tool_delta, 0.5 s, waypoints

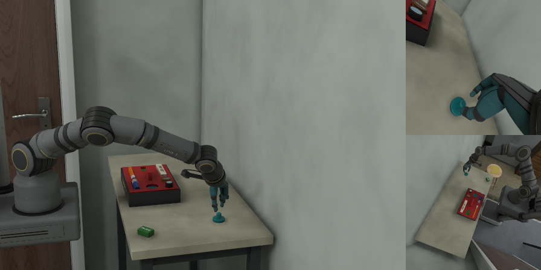R 60 654 1478, 0 100 0, 51 0 86, 15, tips 13 19 104, 13 58 105, 5 36 63. Base. Camera 703, 0 28 96, 100 -1 0

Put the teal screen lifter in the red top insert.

R501501525499501500501t500500500i500499500m500500500
